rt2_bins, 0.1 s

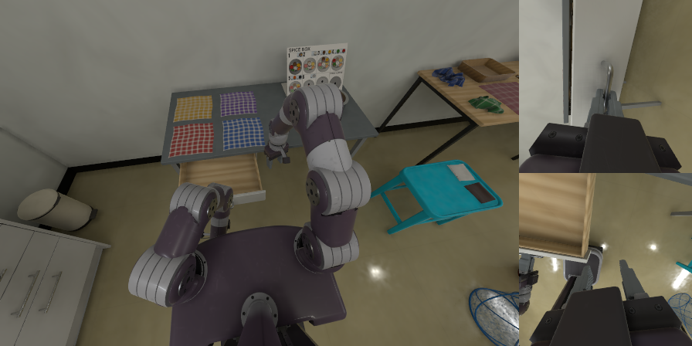R 464 -164 922, 1 0 -100, 36 -93 0, 50. L 357 122 721, 93 -11 -35, -35 3 -94, 11. Base. Head -10 58. Camera 11 -12 1588, 52 -9 -85, -17 -99 0

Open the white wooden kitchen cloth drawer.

0 128 128 128 128 128 128 120 123 128 128 128 128 128 236 128 128 128 128 128
